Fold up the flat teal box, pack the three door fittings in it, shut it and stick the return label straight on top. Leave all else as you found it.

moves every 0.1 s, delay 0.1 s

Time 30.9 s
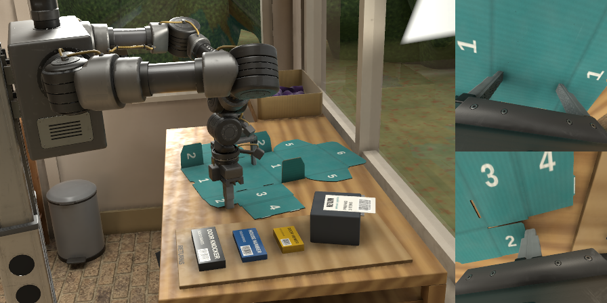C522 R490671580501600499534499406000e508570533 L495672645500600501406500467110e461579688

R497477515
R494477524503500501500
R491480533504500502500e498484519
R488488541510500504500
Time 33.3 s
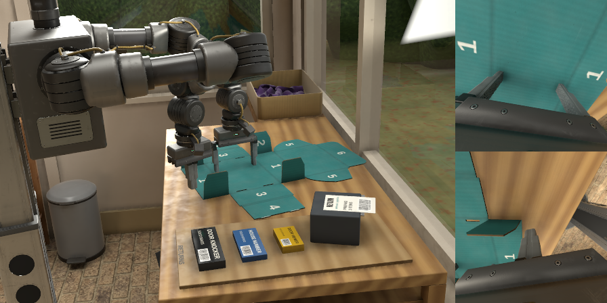C522 R467664595500600501411501455000e506569555 L495672645500600500406500467110e461579688

R520496501
R520489506
R520484507
R524481509
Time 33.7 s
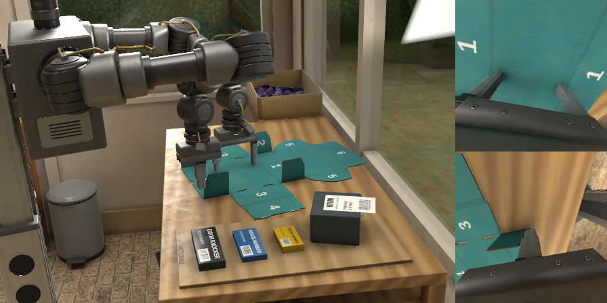C522 R472662594500600500406500467000e507567551 L495672645500600500406500467110e461579688

R527483510
R529486511
R530490512
R531495512
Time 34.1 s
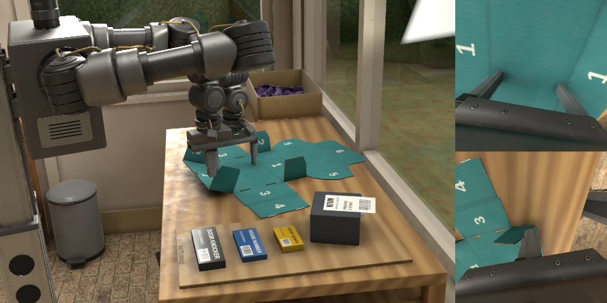C522 R480655597500600500406500467000e507560548 L495672645500600500406500466109e461579688

R532499512e499495500
R533505512
R532511511
R527514509
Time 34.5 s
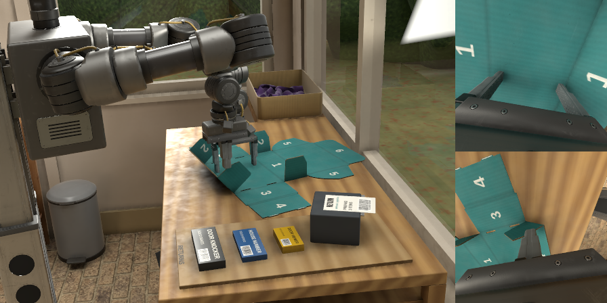C522 R492652602500600500406500467000e506558548 L495672645500600500406500466109e461579687

R520515506
R511514502
hold
hold
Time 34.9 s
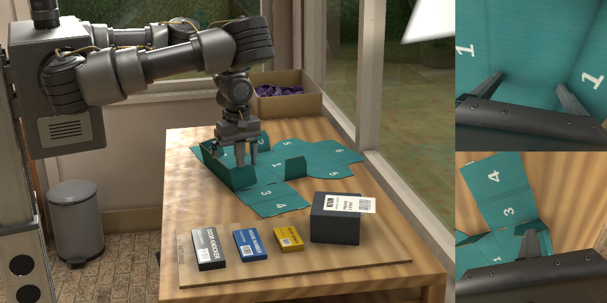C522 R499653604501600501406501467000e506559549 L495672645500600500406500466109e461579688

hold
R506511500
R511511502 L500507501500500500500
R510510502 L501487502500497500500e501482502
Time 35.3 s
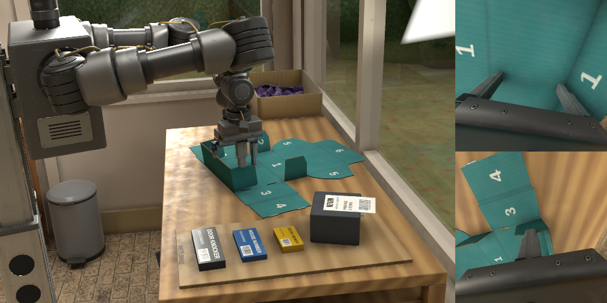C522 R501654605501600501406502467000e506559549 L495672645500600500406500466109e461579688

L503462503500495500500e499459502
L506442497500495501500e500443495
L504439489499498502500e499448490
L496455478499500504500e500463484
